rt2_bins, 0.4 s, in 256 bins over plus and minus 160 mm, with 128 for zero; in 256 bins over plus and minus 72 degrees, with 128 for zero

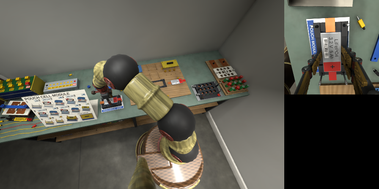R 445 427 74, 0 0 -100, 99 12 0, 54. Camera 40 192 942, 45 -5 -89, -9 -100 0

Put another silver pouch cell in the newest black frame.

0 129 128 120 128 128 128 159
